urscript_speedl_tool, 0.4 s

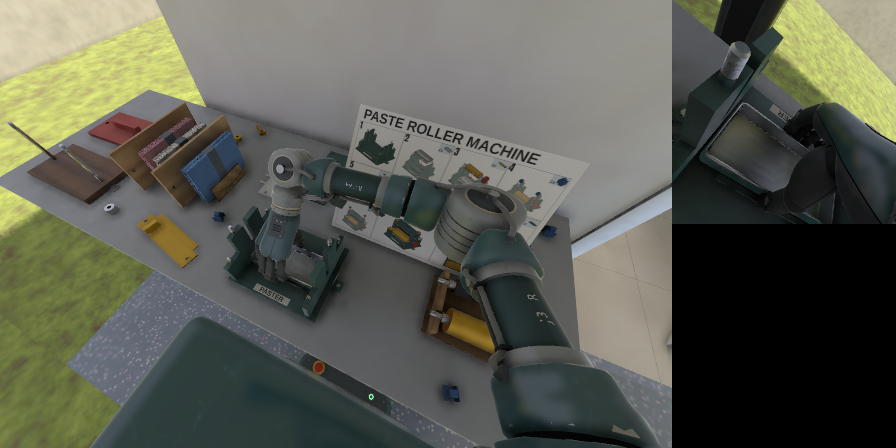R -107 511 231, 0 100 -1, -38 -1 -92, 70, tips 15 1 124, 21 86 125, 3 86 126, -12 85 122, -28 90 109. Base. Head 25 57. Camera 547, 0 84 55, 100 0 0

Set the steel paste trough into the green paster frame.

speedl(in_tool([0.000, 0.000, 0.003, 0.00, 0.00, 0.00]), a=5)
rq_move(62)
set_thumb([0.000, -0.050, 0.000])
set_index([0.001, 0.027, 0.002])
set_middle([-0.001, 0.017, 0.003])
set_ring([0.001, 0.012, 0.001])
set_little([0.000, 0.003, -0.001])
set_base([0.000, 0.000, 0.000])
set_head([0.00, 0.00])
